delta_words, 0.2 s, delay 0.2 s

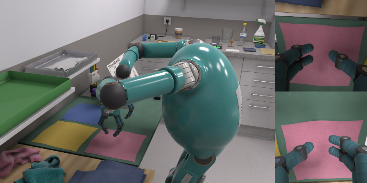R -56 662 1370, 0 100 -1, 96 -1 -27, 26, tips 0 -22 145, 12 21 147, -12 21 147. L -101 664 1190, 2 100 0, -96 2 27, 26, tips 0 22 146, 12 -21 147, -12 -21 146. Base. Camera 776, 1 36 93, 100 -3 0

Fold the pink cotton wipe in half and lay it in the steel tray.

R down 8 open 1t500500500i500500500m500500500 L down 7 open 1t500500500i500500500m500500500 B500500500
